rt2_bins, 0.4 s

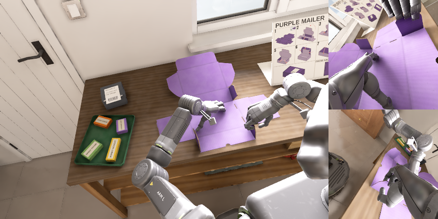R 386 -147 54, 1 1 -100, 18 98 1, 7, tips 17 32 107, 17 65 108, 6 43 72, -10 40 66, -21 40 59. L 532 -24 -3, 2 -2 -100, -30 95 -2, 96, tips 15 37 105, 21 -130 107, 4 -131 108, -13 -131 104, -30 -124 85. Base. Camera 37 274 770, 65 -12 -75, -33 -93 -14

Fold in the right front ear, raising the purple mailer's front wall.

0 128 126 128 128 128 128 246 128 129 127 128 128 128 128 128 128 128 128 128 128 128 128 128 128 128 128 128 128 0 128 128 128 128 128 128 128 129 129 128 128 128 128 128 128 128 128 128
